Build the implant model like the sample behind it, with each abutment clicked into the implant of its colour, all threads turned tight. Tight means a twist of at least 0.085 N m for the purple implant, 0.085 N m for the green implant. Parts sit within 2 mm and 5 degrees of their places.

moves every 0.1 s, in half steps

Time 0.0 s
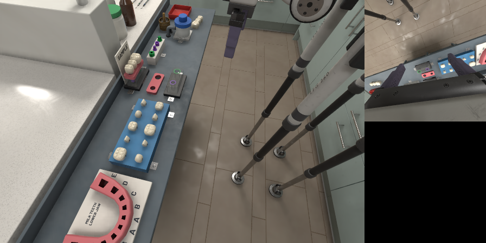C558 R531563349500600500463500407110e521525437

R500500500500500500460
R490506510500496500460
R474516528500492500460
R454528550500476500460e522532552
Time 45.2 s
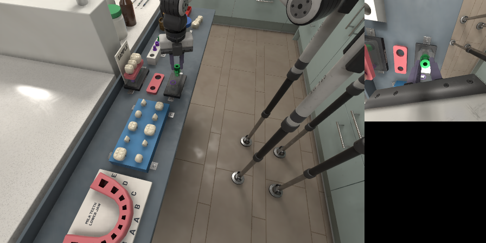C558 R493617389500600500600500504022e540539464

R500502500500614500500e503480496
R500502500500612500500
R499502498500612500500e499482494
R499502498500614500500e499482494
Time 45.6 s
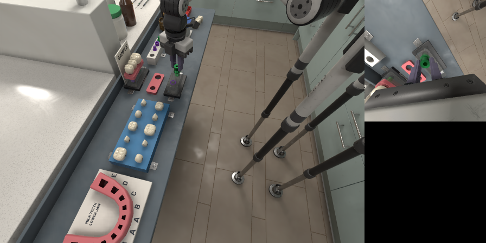C558 R493617389500600500574500433022e540536463

R499502498500614500500e501478493
R499504498500614500500
R499504498498612501500e500510504
R499504498498614501500
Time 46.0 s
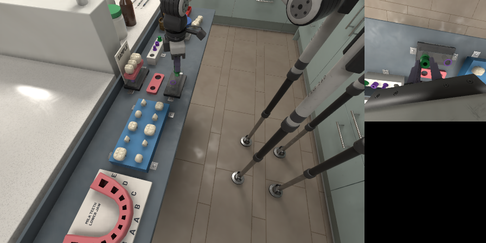C558 R493617389500600500505500400022e540534462

R499504498498614501500
R499504498500614500500
R499504498499612498500
R499504498498612501500e500514504
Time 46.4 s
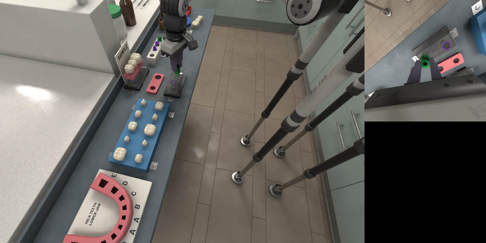C558 R493618389500600500434501425022e540533462

R499504498498612501500
R499504498498614501500
R499504498498614501500e501482493
R499504498498614501500
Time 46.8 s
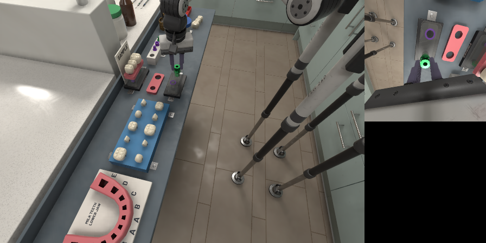C558 R493618389500600501401500484022e540533461

R499504498498590501500
R499504498498548501500
hold
hold
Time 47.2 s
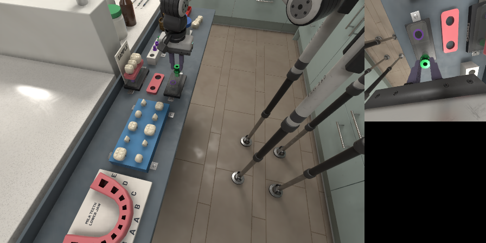C558 R493618389500600500403500524022e540531461

R499504498500500500513
hold
hold
hold
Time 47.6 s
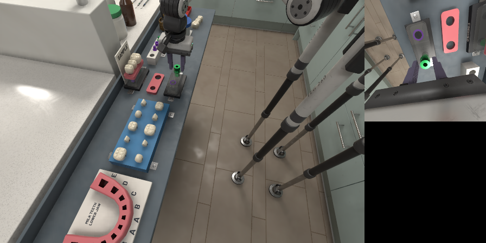C558 R493618389500600500403500525035e540531461

R500500500498492501500
R502498499500454500500e503502505
R500500500500410500500
R500500500500384500500e498518505
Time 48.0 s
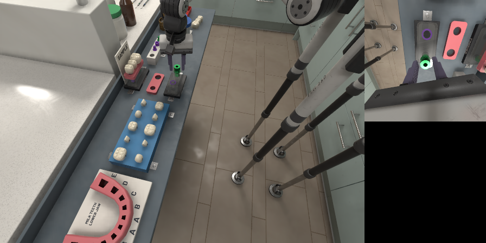C558 R493618388500600500401500485035e540533461

R500500500500380500500
R500498500500380500500e499518507
R500500500500382500500
R498500501500382500500e502516508
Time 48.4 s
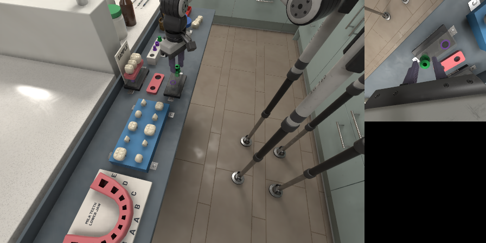C558 R493618388500600500443500418035e540537463

R500500500500380500500
R500498500501380502500e500516504
R500500500501380502500
R498500501500380500500e500514504
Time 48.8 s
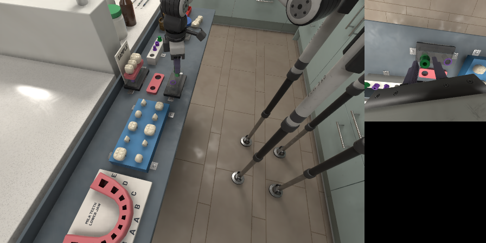C558 R493618388500600500512500401035e540541464

R500500500500380500500
R500500500500380500500e499512503
R500500500501380502500
R500500500501380502500e497512499
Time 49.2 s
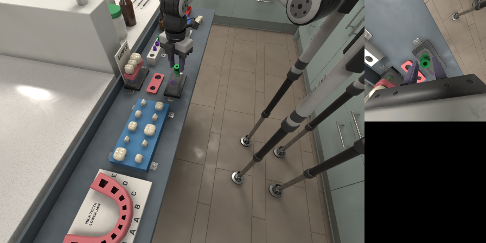C558 R493618388500600500586500450035e540544465

R500500500500380500500
R500498500502380499500e498510501
R500500500500380500500
R500500500501380502500e501504502
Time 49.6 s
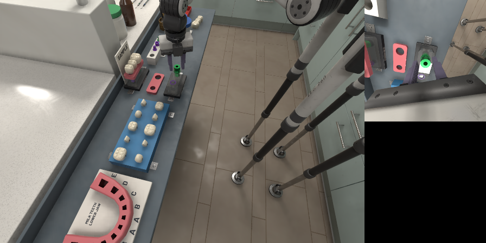C558 R493618388500600500596500529035e540547465

R500500500501380502500
R500498500501380502500e501506502
R500500500500380500500
R500500500500380500500e502506504
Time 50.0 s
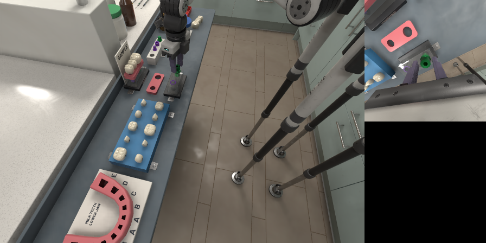C558 R493618388500600500552500585035e540549466

R500500500500380500500
R500500500501380502500
R500500500501388502500e501510502
R500500500500426500500
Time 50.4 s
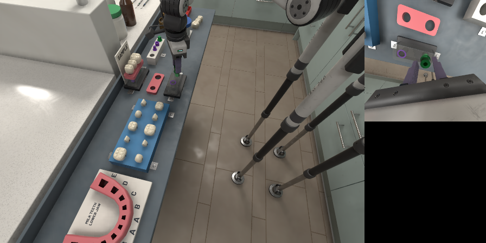C558 R493618389500600500467500594035e540551466

hold
hold
hold
R500500500500500500481
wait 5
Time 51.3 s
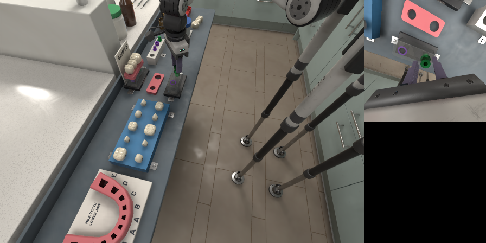C558 R493618388500600500462500592035e540551466

hold
hold
R500500500
hold
R500500500500524500500
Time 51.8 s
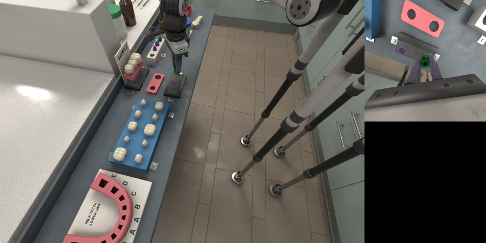C558 R493618389500600500461500592023e540551466

R500500500500568500490e499492498
R500500500500602500500
R500500500500616500500e498488496
R500500500500618500500
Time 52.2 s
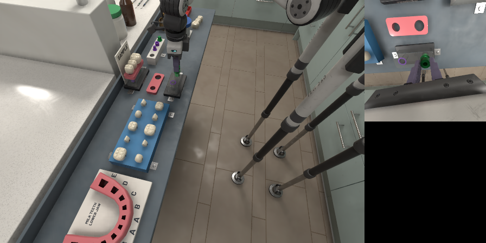C558 R493618389500600500519500598023e540550466

R500500500500618500500e498490496
R499500498499618498500e498488496
R499500498499618498500
R499500498500618500500e498488496
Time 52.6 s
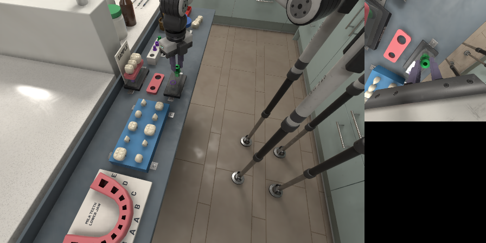C558 R493618389500600500584500554022e540548465

R499500498500616500500
R499500498500618500500e502482499
R499500498500618500500
R499500498500618500500
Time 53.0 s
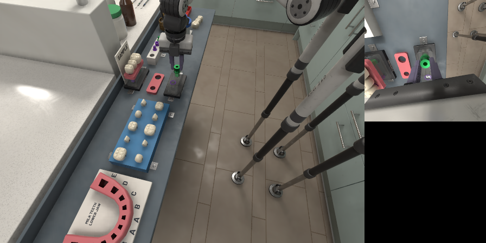C558 R493618389500600500597500476022e540545465

R499500498498618501500e501486497
R499500498498618501500
R499500498500618500500e501482497
R499500498500618500500
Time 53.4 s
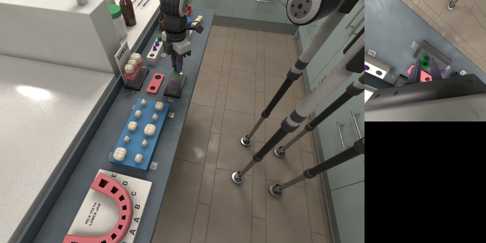C558 R493618389500600500550500413022e540543464

R499500498498618501500e503482496
R499500498498618501500
R499500498500618500500e500482496
R499500498500618500500e500482496
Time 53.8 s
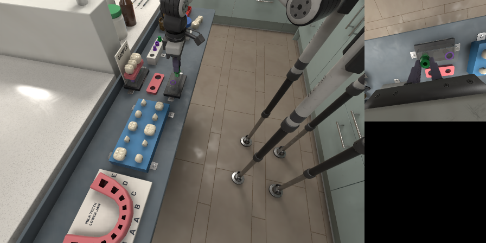C558 R493618389500600501472501404022e540539463

R499500498498618501500e502478495
R499500498498618501500
R499500498498618501500e502480495
R499502498498616501500
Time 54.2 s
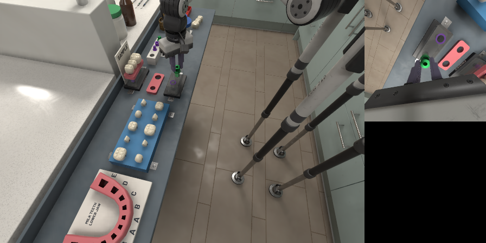C558 R493618389500600500416500446022e540536462

R499502498500616500500e501478493
R499502498500594500500
R499500498500552500500
hold
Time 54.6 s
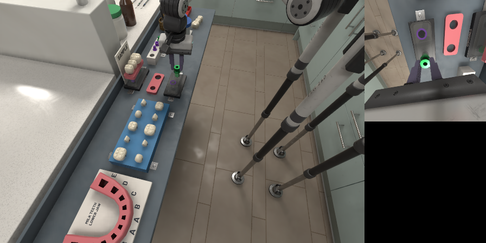C558 R493618389500600501401500515022e540532461

hold
hold
R499500498498498501513
hold
hold
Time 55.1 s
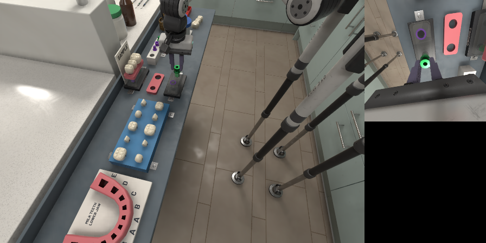C558 R493618389500600500401500515022e540533461

R499500498500500500500
hold
hold
R501500502500476500500
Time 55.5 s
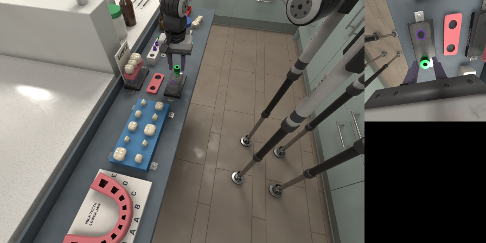C558 R493618388500600500401500515035e540533461

R501500502500432500500e499510503
R500500500500398500500
R500500500500384500500e499518507
R500502500500382500500
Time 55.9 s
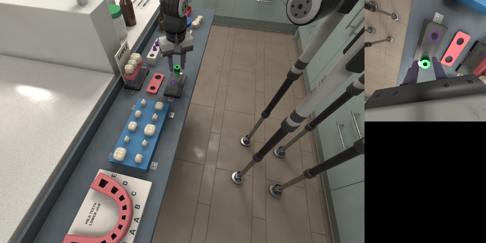C558 R493618389500600500409500458035e540536462

R500500500500382500500e501516506
R500500500500382500500
R498500501501382502500e500514504
R500500500500384500500
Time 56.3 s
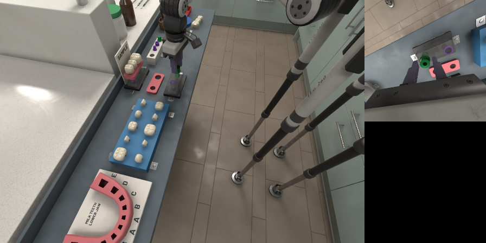C558 R493618389500600500459500409035e540539464

R500500500500384500500e500514504
R500500500500382500500
R500500500501382502500e499516503
R500500500500382500500e499512503
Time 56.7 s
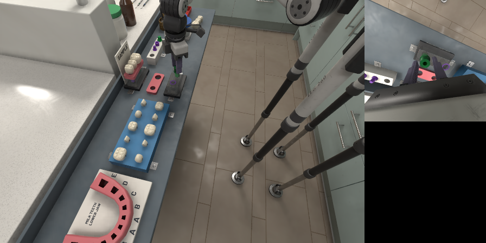C558 R493618388500600500546500411035e540543464

R500500500500382500500
R500500500500382500500e498514501
R500500500501384502500
R498500501501384502500e502506504
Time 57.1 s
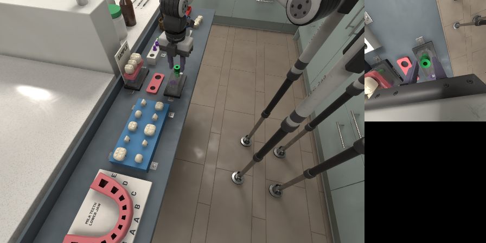C558 R493618389500600500596500472035e540546465

R500500500500382500500
R500500500500382500500e497512499
R500500500500382500500
R500500500501382502500e501506502
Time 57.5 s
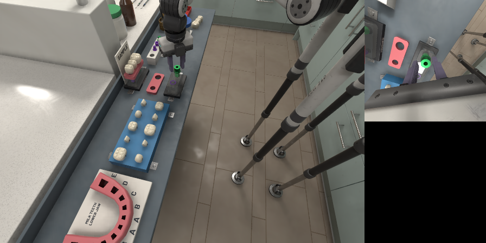C558 R493618388500600500591500541035e540548465

R500500500501382502500
R500500500501382502500e501506502
R500500500500384500500
R500500500500384500500e501504502
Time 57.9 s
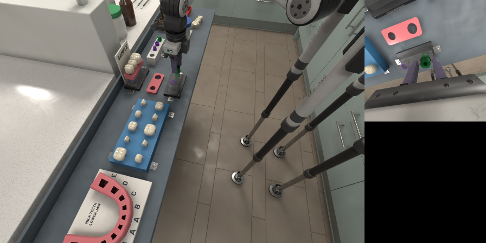C558 R493618389500600500524500597035e540550466

R500500500500382500500
R500500500501382502500e501506502
R500500500500382500500
R500500500500406500500
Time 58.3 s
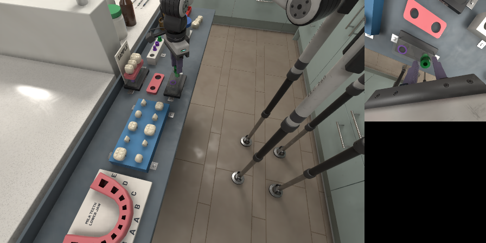C558 R493618389500600500446500584035e540552466

R500500500500450500500
Re499496498
hold
R500500500500500500500
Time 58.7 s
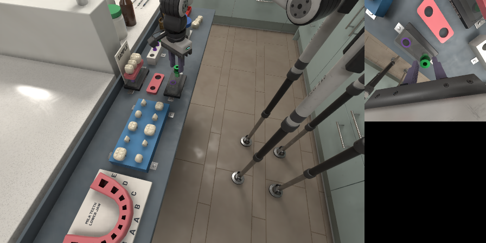C558 R493618389500600500429500571035e540552466

hold
hold
R500500500500500500481
hold
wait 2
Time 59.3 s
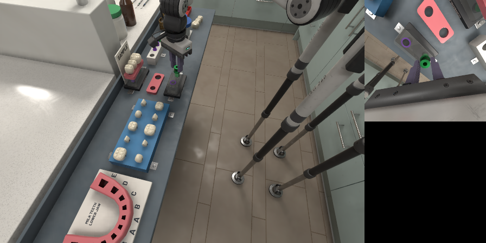C558 R493618389500600500429500570027e540552466

hold
hold
R500500500500508500500
R500500500500546500490
R500500500500586500500e498494496
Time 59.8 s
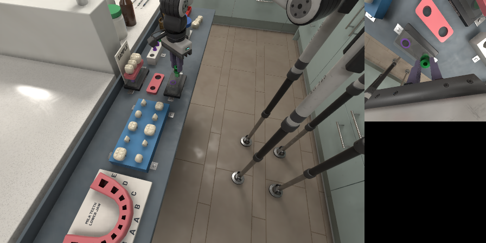C558 R493618389500600500437500578023e540552466

R500502500500610500500
R500502500500616500500e498488496
R500502500500618500500
R500502500500616500500e498488496
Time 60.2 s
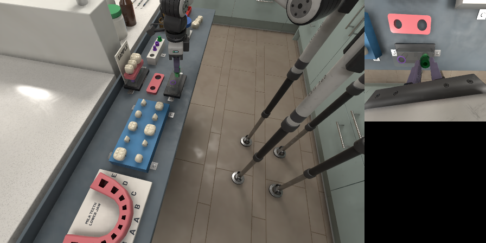C558 R493618389500600500510500600022e540550466

R500502500499616498500
R500502500499616498500e502486499
R499502498500618500500
R499502498500618500500
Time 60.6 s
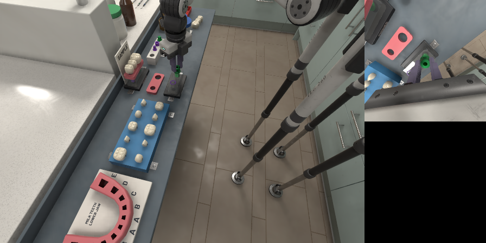C558 R493618389500600500578500563022e540548465

R499502498498618501500e499494498
R499502498498616501500e502486499
R499502498500616500500
R499502498498616501500e501490497
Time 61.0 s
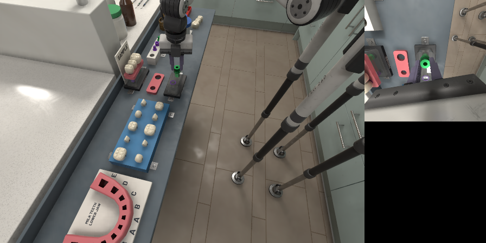C558 R493618389500600501599500487022e540546465

R499502498498618501500
R499502498498618501500e501486497
R499502498498618501500
R499502498498616501500e501486497
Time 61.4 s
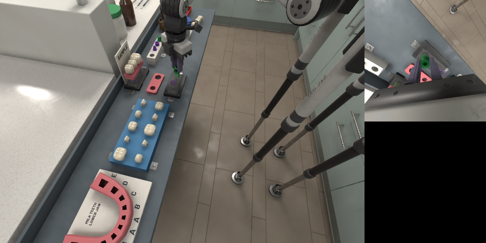C558 R493619389500600501559500420022e540544464

R499502498498616501500
R499502498498616501500e500484496
R499502498498618501500
R499502498498618501500e499486494
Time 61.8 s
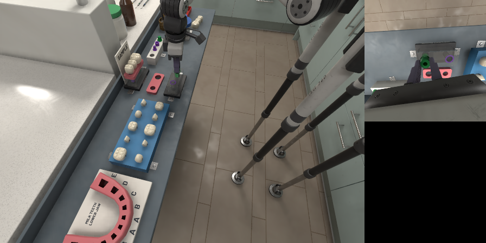C558 R493619389500600501484501401022e540541464

R499502498498618501500
R499502498498616501500e502482495
R499502498498616501500
R499502498498610501500e502480495
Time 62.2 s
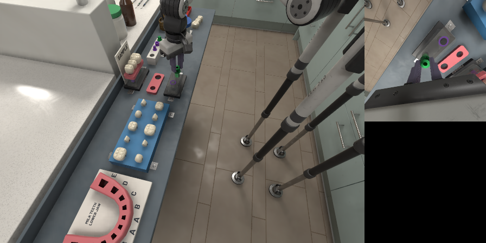C558 R493619389500600500418500443022e540537463

R499502498498574501500
hold
hold
hold
R499502498500500500513
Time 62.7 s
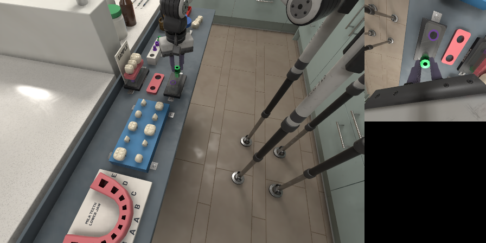C558 R493619389500600500404500473022e540536462

hold
hold
R500502500498498501500
hold
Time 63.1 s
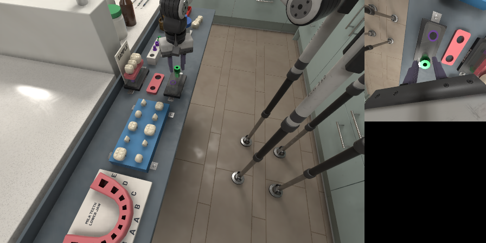C558 R493619388500600500404500473035e540536462

hold
R500498500500476500500
R500500500500432500500e499510503
R500500500500398500500
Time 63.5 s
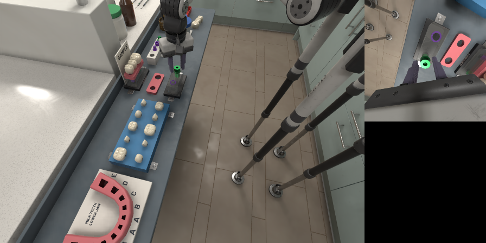C558 R493619388500600500407500463035e540537463

R498500501500386500500e501516506
R498500501500384500500
R500500500501382502500e499516503
R500500500501382502500
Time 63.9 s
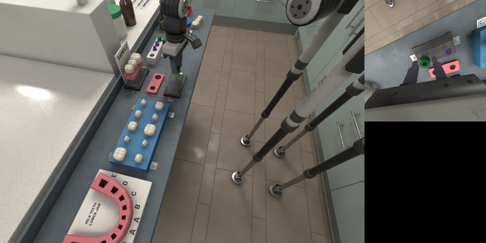C558 R493619388500600500460500408035e540541464

R500500500501382502500e499512503
R500500500500384500500
R500500500502384499500e499508503
R500500500502382499500
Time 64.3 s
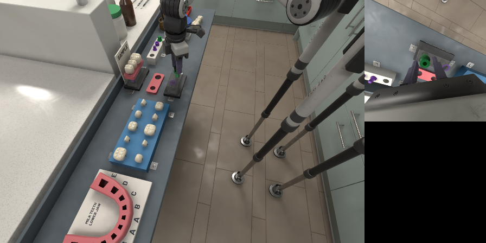C558 R493619388500600500539500408035e540544465

R500500500500382500500e497512499
R500500500500382500500
R499500503501384502500e502508504
R500500500501384502500
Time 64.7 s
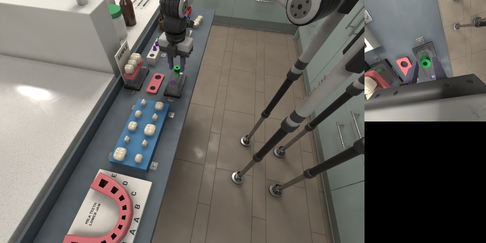C558 R493619389500600500597500474035e540546465

R500500500500384500500e502506504
R500502500500382500500
R500502500500382500500e497510499
R500500500500382500500
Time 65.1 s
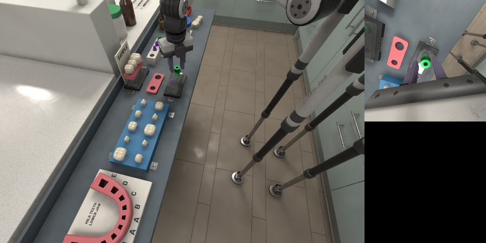C558 R493619389500600500586500551035e540549466

R500500500501382502500e501506502
R500500500501384502500
R500500500500384500500e500504500
R500500500500382500500
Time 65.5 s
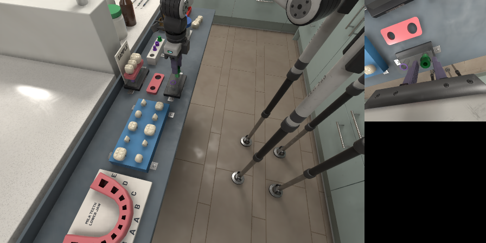C558 R493619389500600500523500597035e540550466

R500500500500382500500e501504502
R500500500500406500500
R500500500500450500500
hold
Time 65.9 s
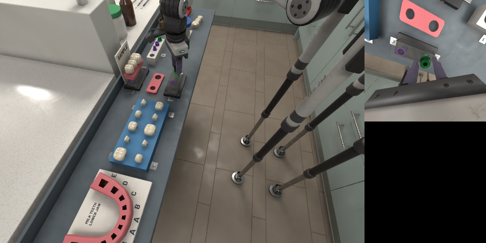C558 R493619389500600500462500592035e540551466

hold
hold
R500500500500500500481
hold
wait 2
